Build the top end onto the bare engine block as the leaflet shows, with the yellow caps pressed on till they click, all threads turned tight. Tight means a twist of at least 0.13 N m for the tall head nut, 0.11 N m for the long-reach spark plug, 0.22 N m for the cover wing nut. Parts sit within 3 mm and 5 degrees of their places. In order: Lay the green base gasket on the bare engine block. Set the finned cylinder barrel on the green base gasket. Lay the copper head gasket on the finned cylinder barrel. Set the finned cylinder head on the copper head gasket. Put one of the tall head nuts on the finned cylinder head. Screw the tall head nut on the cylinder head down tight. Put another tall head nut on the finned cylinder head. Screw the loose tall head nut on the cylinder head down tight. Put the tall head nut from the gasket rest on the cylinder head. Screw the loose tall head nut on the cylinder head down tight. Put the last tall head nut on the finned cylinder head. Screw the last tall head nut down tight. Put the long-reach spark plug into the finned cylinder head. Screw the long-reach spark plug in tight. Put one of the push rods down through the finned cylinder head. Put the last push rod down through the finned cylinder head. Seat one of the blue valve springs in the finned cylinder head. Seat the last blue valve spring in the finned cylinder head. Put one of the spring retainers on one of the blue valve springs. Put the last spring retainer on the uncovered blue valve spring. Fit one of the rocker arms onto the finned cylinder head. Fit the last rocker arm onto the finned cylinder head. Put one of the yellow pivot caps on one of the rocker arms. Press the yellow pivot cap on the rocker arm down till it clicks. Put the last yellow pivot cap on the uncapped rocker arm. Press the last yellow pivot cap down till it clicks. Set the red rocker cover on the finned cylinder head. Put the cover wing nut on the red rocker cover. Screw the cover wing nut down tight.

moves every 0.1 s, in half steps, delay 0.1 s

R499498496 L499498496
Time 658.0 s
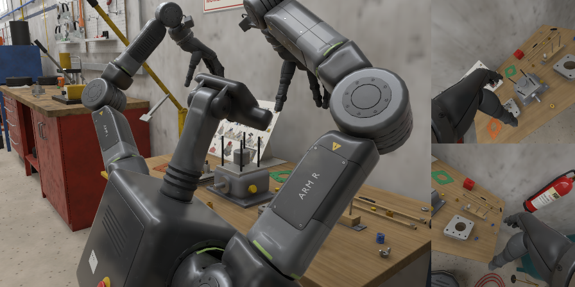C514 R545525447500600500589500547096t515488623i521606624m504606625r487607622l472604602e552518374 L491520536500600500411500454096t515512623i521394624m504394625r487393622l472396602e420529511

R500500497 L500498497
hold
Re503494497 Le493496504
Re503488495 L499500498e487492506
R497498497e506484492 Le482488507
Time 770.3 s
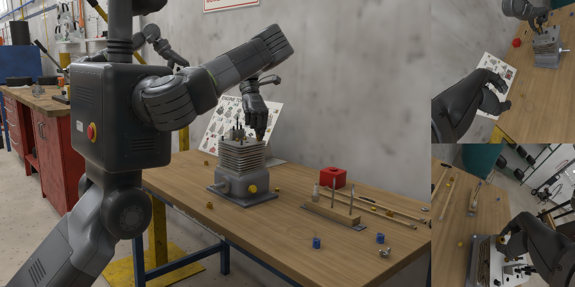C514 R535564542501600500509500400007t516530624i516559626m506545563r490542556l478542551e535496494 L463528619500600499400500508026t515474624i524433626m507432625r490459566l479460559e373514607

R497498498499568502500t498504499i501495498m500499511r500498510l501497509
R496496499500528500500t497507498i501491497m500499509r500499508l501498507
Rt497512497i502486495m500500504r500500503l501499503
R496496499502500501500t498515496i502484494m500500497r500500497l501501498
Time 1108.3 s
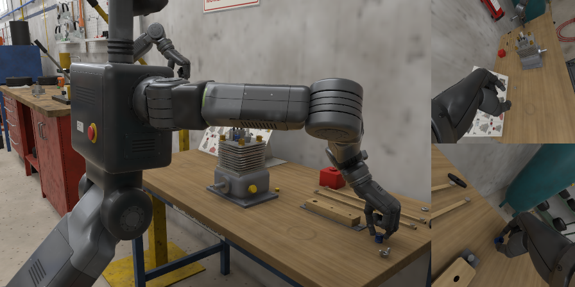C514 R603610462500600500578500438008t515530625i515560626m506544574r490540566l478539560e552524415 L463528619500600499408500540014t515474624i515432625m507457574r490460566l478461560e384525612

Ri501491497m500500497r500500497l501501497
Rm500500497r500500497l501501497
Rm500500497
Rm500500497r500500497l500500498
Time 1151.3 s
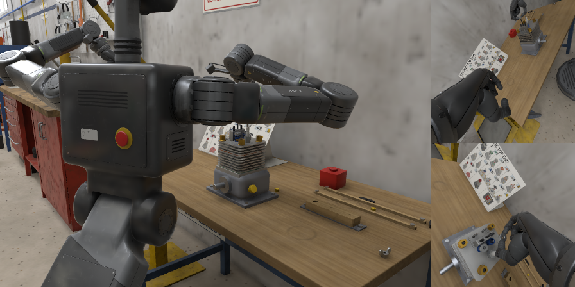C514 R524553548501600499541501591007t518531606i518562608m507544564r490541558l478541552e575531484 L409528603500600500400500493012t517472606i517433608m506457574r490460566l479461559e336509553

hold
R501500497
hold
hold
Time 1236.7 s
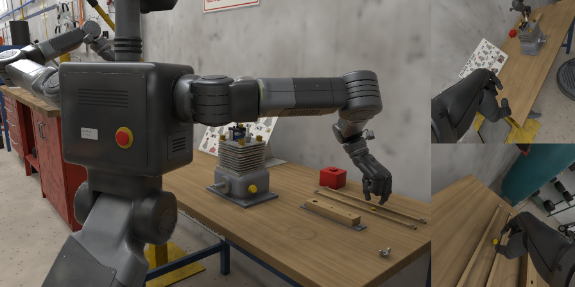C514 R618608508500600500559500419014t515526625i516567625m506544574r490540566l479539559e581524463 L409528602499600500400499493012t517472606i517433608m506457574r490460566l479461559e336508553

R499528503
R499516498
hold
hold
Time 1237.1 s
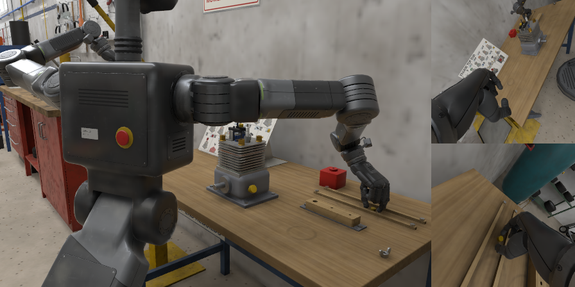C514 R618612508500600499559500420014t515526625i516567625m506544574r490540566l479539559e580525465 L409528603499600500400499493012t517472606i517433608m506457574r490460566l479461559e336508553

Rt500505500i499497500
Rt500507500i500495500
Rt500507500i500495500
Rt500506500i500494500
Rt500505500i500495500
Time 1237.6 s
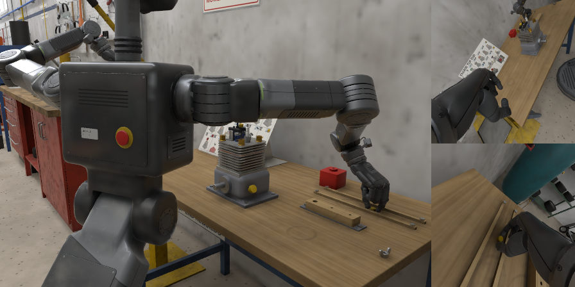C514 R618612508500600500559500420005t515533625i516563626m506544574r490540566l479539559e580525464 L409528603499600500400499493012t517472606i517433608m506457574r490460566l479461559e336508553

Rt500506500i501494500
Rt500505498i501496498
Rt501509497i502492497m500500497r500500498l500501498
R500500500t501510496i501490496r500500497l501500497
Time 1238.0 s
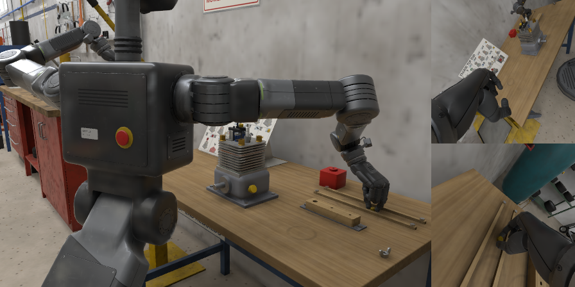C514 R618612508500600500559500420003t515535625i516561626m506544574r490540566l479539559e580525464 L409528603499600500400499493012t517472606i517433608m506457574r490460566l479461559e336508553

Rt501511497m501500497l501501497
Rt501510497i501490497m501500497r500500497l501501497
Rm500500497r500500497
hold
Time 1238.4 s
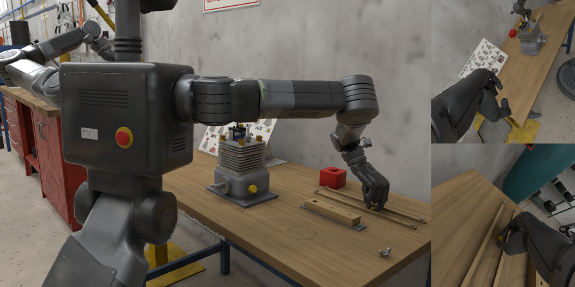C514 R618612508500600500559500420002t515536625i516560625m507544571r490540563l479540556e580526465 L409528603499600500400499493012t517472606i517433608m506457574r490460566l479461559e336508553

Rm500500497r500500497l500500498
R499496498
R499490498
R499482498m500500497r500501498l500501498
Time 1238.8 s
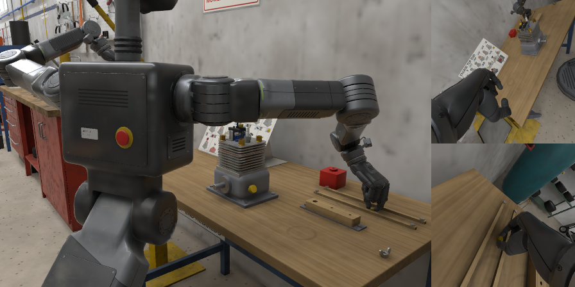C514 R618612508500600499559500420002t515536625i516560625m507544567r490540559l479540553e580525464 L409528603499600500400499493012t517472606i517433608m506457574r490460566l479461559e336508553

R500478500
R500474500
R499474498m500501498r499501499l500501499
R486462503500498500500
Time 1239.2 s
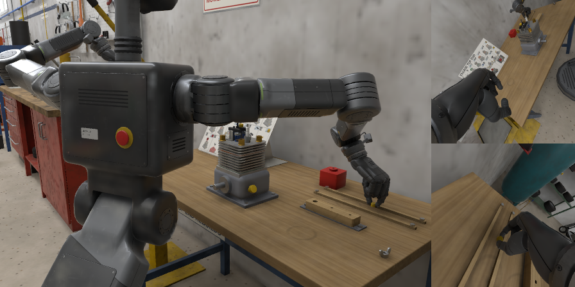C514 R618608509500600500560500420002t515536625i516560625m507544564r490541557l478541552e581524463 L409528603499600500400499493012t517472606i517433608m506457574r490460566l479461559e336508553

R462438514500494500500
R438422523500488500500r500501499
R421424530500484500500
R409432533500482500500e498470501
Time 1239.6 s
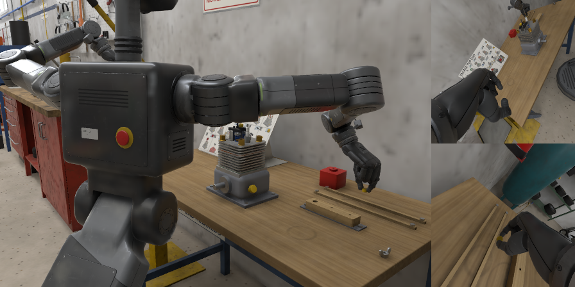C514 R609596512500600500564500423002t515536625i516560625m507545563r490542556l478542551e581520460 L409528603499600500400499493012t517472606i517433608m506457574r490460566l479461559e336508553

R406436535500482500500e496468515
R406436535500482500500
R408436536499482503500
R407436537499482503500
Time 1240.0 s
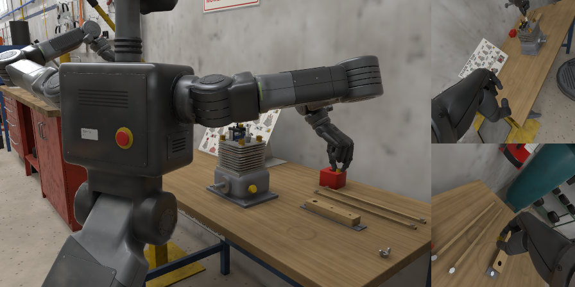C514 R591582519501600500573499432002t515536625i516560625m507545563r490542556l478542551e580514461 L409528603499600500400499493012t517472606i517433608m506457574r490460566l479461559e336509553

R406438535500482500500e485456543
R406438535500480500500e481446547
R406438535500480500500e472430552
R406442535499482503500e467436556
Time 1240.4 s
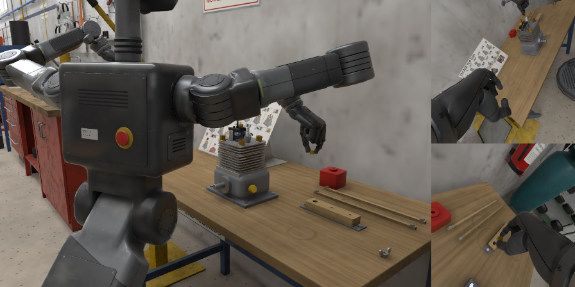C514 R571570526501600500582499443002t515536625i516560625m507545563r490542556l478542551e577505469 L409528603499600500400499493012t517472606i517433608m506457574r490460566l479461559e336508553

R406444535499482503500e457432559
R405444537499482503500e448426558
R404444536500482500500e440424556
R401444535500482500500e438434555
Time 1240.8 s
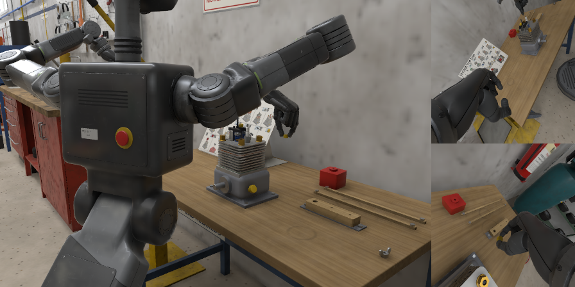C514 R549557535501600500589499455002t515536625i516560625m507545563r490542556l478542551e566487484 L409528603499600500400499493012t517472606i517433608m506457574r490460566l479461559e336509553

R403446534501482502500e431434549
R404446536501482502500e426438545
R406446535501482502500e417438540
R408452534500482500500e420448537
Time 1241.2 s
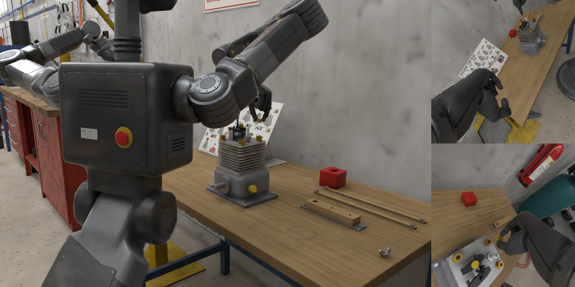C514 R531548542501600500594499465002t515536625i516560625m507545563r490542556l478542551e555477491 L409528603499600500400499493012t517472606i517433608m506457574r490460566l479461559e336508553

R414458533500482500500e425460534
R430482525501486502500e435470527
R460510513501492502500e456482519
R487522504e477496513
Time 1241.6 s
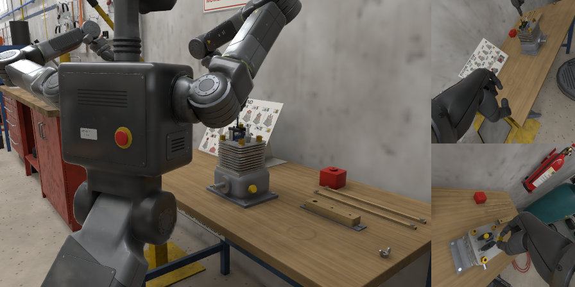C514 R515542548501600500597499476002t515536625i516560625m507545563r490542556l478542551e540468498 L409528603500600500400500493012t517472606i517433608m506457574r490460566l479461559e336508553

R499514498
hold
hold
hold
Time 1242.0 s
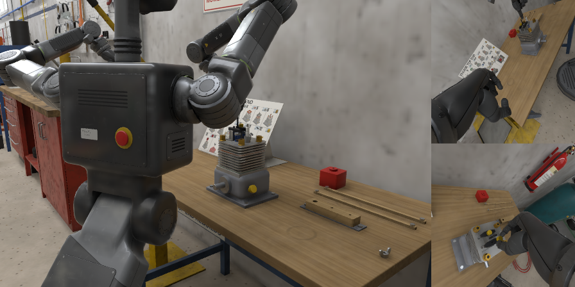C514 R514545548501600500597499476002t515536625i516560625m507545563r490542556l478542551e537468500 L409528603499600500400499493012t517472606i517433608m506457574r490460566l479461559e336508553

hold
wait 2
R504500498
hold
hold
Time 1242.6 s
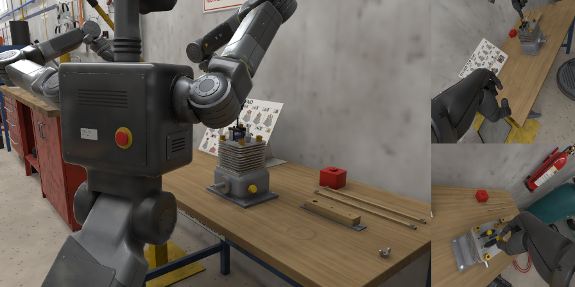C514 R514545548501600500597499476002t515536625i516560625m507545563r490542556l478542551e537468500 L409528603500600500400500493012t517472606i517433608m506457574r490460566l479461559e336508553

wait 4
R499500494
R498502492499500503500
R499506494
R501512497
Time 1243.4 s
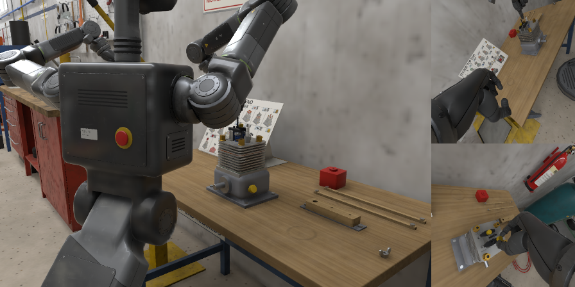C514 R514545548500600500597500476002t515536625i516560625m507545563r490542556l478542551e537468500 L409528603500600500400500493012t517472606i517433608m506457574r490460566l479461559e336508553

R501520497
R501526497
R501528497
R501526497
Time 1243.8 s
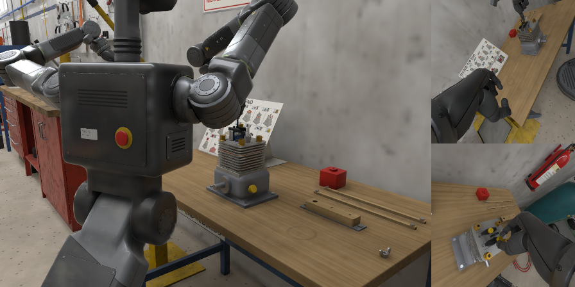C514 R514549548500600500597500476002t515536625i516560625m507545563r490542556l478542551e538470501 L409528603500600500400500493012t517472606i517433608m506457574r490460566l479461559e336508553

R501518497
R501512497
R501508497
R501508497
